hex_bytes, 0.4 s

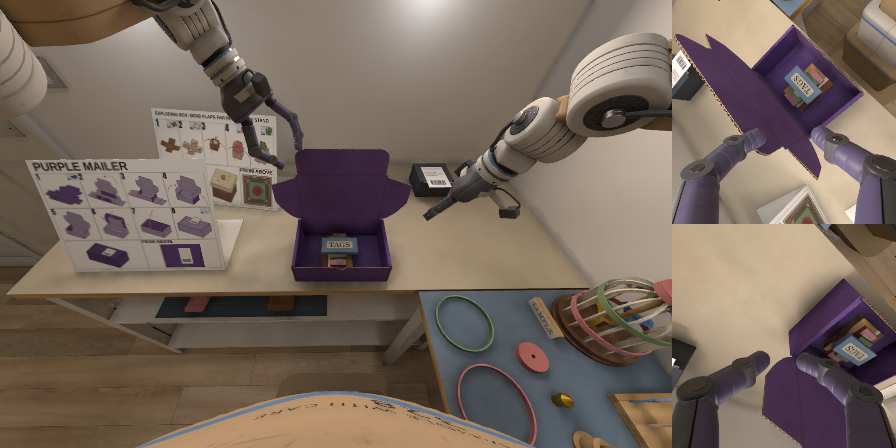R 227 368 356, -24 93 26, -81 -5 -59, 23, tips 0 -21 145, 0 19 146. L -96 247 410, 47 88 -3, -59 30 -75, 39, tips 0 33 146, 0 -23 147. Base. Head 0 49. Camera 1364, 0 75 66, 100 0 0

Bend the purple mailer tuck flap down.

75A71572E65A76C2FACC380080D8078007F180183E65F81F974A4A368CCB8007B6801800823800800800800800800
